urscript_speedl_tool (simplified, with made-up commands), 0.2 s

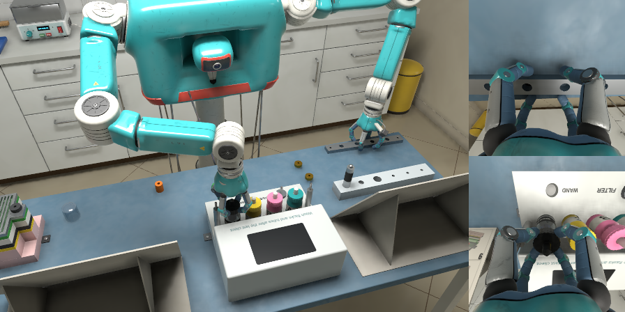R -19 714 636, 1 100 2, 86 0 -51, 33, tips 0 -24 121, 24 0 121, 0 23 121, -23 0 121. L 444 824 1023, 0 100 0, -55 0 -83, 57, tips 0 35 123, 36 0 123, 0 -36 123, -35 0 123. Base. Camera 838, -1 65 76, 100 2 0

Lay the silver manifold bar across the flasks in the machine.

right: speedl(in_tool([-0.005, -0.002, 0.033, 0.00, 0.00, 0.00]), a=5)
right: rq_move(218)
right: set_thumb([0.000, 0.000, -0.005])
right: set_index([0.000, 0.000, -0.005])
right: set_middle([0.000, -0.001, -0.006])
right: set_ring([0.000, 0.000, -0.005])
left: speedl(in_tool([0.000, 0.000, 0.000, 0.00, 0.00, 0.00]), a=5)
left: rq_move(160)
left: set_thumb([0.000, 0.022, 0.001])
left: set_index([0.021, 0.000, 0.001])
left: set_middle([0.000, -0.017, 0.001])
left: set_ring([-0.017, 0.000, 0.000])
set_base([0.000, 0.000, 0.00])
